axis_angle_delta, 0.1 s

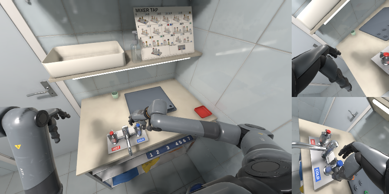R 482 -69 125, 2 3 -100, 66 75 4, 62, tips 17 7 124, 27 86 125, 6 86 125, -13 40 66. L 468 267 272, 0 0 -100, -100 0 0, 96, tips 17 13 122, 29 -106 123, 6 -107 125, -18 -107 121. Base. Camera 130 -22 681, 71 -19 -68, -26 -96 0

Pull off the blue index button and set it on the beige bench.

right position: 0.0 0.0 0.5; rotation: 0.52 -0.85 -0.03 0.3; gripper: 6.2; thumb: 0.0 0.0 0.0; index: 0.0 0.0 0.0; middle: 0.0 0.1 0.0; ring: 0.0 0.0 -0.1
left position: 0.0 0.0 0.0
base: 0.0 0.0 0.0
